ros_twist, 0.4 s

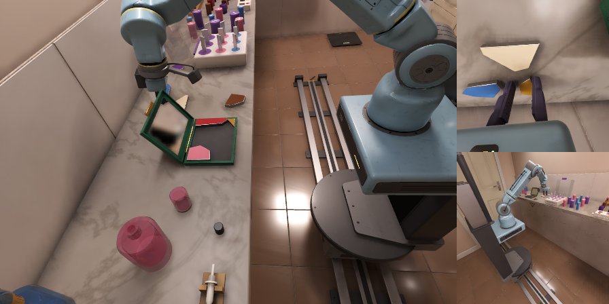R 680 80 909, 12 4 -99, -20 98 2, 29. Base. Camera 432 563 1261, 14 -66 -74, -99 -8 -12

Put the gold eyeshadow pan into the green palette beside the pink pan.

twist: {linear: {x: -0.003, y: -0.001, z: 0.049}, angular: {x: 0.00, y: 0.00, z: 0.04}}
gripper: {position: 0.068}
cmd_vel: {linear: {x: 0.000, y: 0.000}, angular: {z: 0.000}}
